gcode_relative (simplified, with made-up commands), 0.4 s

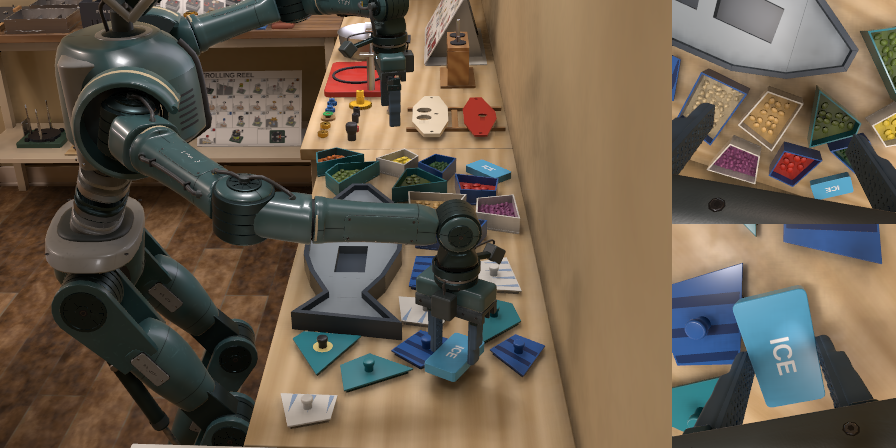R 530 -512 51, 0 0 -100, 76 -65 0, 52. L 513 43 237, 0 0 -100, 0 100 0, 110. Base. Camera 287 -1633 847, 6 89 -45, 100 -9 -4

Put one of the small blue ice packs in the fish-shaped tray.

T1 G91 G1 X-30.1 Y86.5 Z16.2 A0.2 B0.0 C7.4 S42.1
